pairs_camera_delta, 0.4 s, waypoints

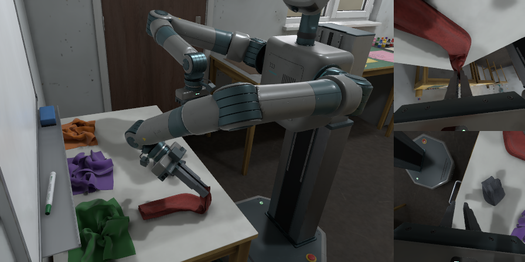R -20 -12 1191, -5 87 49, -81 25 -53, 26. L 23 183 927, 74 66 7, 32 -45 83, 6. Base. Camera 1469, 5 -87 -49

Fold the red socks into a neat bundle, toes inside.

R: position x=+0 y=+0 z=+0 | L: position x=-37 y=+19 z=+20 rotation rx=-0.1 ry=-6.0 rz=-6.0 grip=-2 | base forward=+0 left=+0 turn_left=+0.0
